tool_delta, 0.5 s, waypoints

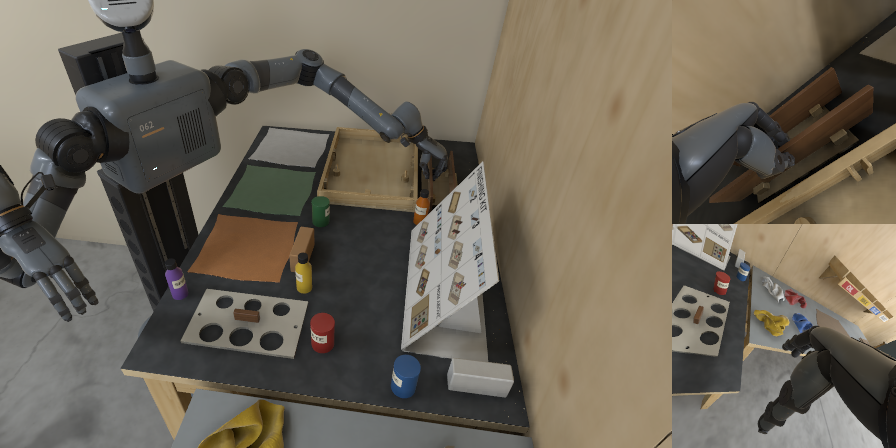R -483 612 545, 0 100 0, 78 0 -62, 96, tips 17 -13 122, 29 106 123, 6 107 125, -18 107 121. L 324 804 1217, 1 100 -1, -99 1 15, 2, tips 17 -35 124, 24 -54 125, 6 -55 124, -13 -54 121. Base. Camera 1679, 1 64 77, 100 -1 0

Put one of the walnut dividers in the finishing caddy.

R500500500 L500500462500500500498t504471487i499518492m500506497r500506497 B500500500
